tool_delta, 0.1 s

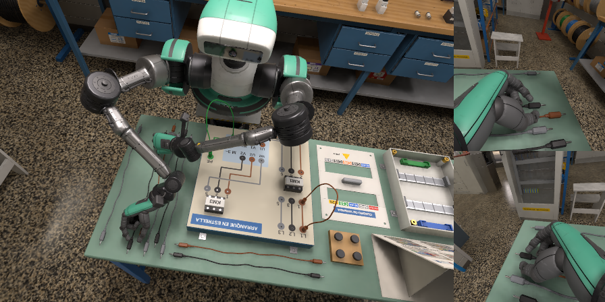R -223 836 217, -9 71 -70, -99 0 14, 9, tips 15 30 124, 16 64 125, 7 43 74, -10 40 66, -21 39 59. L -172 836 612, -1 70 72, 100 -1 2, 9, tips 15 -29 124, 16 -64 125, 6 -43 75, -10 -41 66, -21 -39 59. Base. Camera 875, 6 83 55, 100 -7 0

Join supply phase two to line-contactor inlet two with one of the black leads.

R499506505500500500499t500500500i500500500m500500500r500500499l499500499 L500494506499500501499t500501500i500500500m500500500r500500500l500500499
